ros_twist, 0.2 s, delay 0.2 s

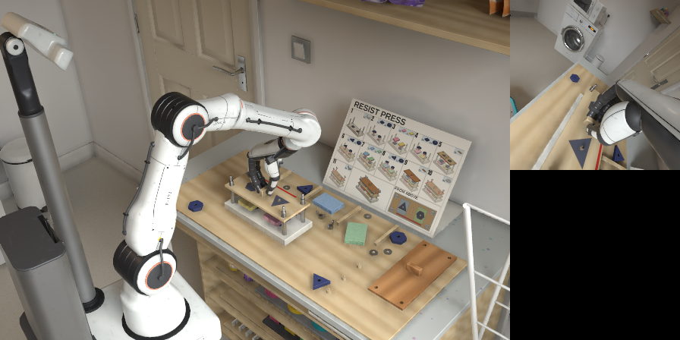R 540 188 123, 1 2 -100, -15 99 2, 8, tips 21 52 176, 34 81 178, 8 81 178, -15 61 79, -31 59 72. Base. Camera -289 -1033 1185, 45 69 -56, 82 -58 -5

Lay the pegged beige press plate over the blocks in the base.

twist: {linear: {x: 0.004, y: 0.000, z: -0.025}, angular: {x: 0.00, y: 0.00, z: 0.00}}
gripper: {position: 0.000}
thumb: {thumb_x: 0.000, thumb_y: 0.000, thumb_z: 0.000}
index: {index_x: 0.000, index_y: 0.000, index_z: 0.000}
middle: {middle_x: 0.000, middle_y: 0.000, middle_z: 0.000}
ring: {ring_x: 0.000, ring_y: 0.000, ring_z: 0.000}
little: {little_x: 0.000, little_y: 0.000, little_z: 0.000}
cmd_vel: {linear: {x: 0.000, y: 0.000}, angular: {z: 0.00}}
